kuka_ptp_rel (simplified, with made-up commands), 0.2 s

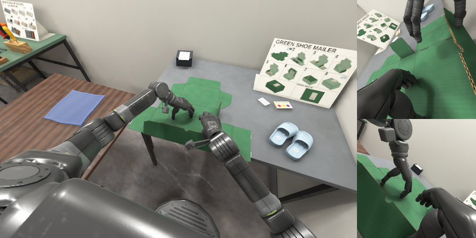R joints 24 11 -52 109 -6 -63 36, 451 54 83, 34 15 -93, 84 39 37, 86, tips 15 -4 125, 21 96 125, 4 96 125, -12 97 122, -28 98 106. L joints 41 32 -40 74 71 -63 -44, 534 184 17, 1 0 -100, -49 87 -1, 79, tips 16 1 124, 21 -95 125, 4 -93 125, -12 -95 122, -27 -95 107. Torso joints 320. Base. Head 20 51. Camera 67 27 625, 58 22 -79, 35 -94 -1

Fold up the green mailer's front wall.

R: PTP_REL {A1 2.11, A2 0.18, A3 -0.07, A4 -4.62, A5 4.01, A6 3.80, A7 -2.09}
R: GRIP(72.3)
L: GRIP(83.5)
L: SET_thumb({thumb_x -1.1, thumb_y -0.6, thumb_z -0.7})
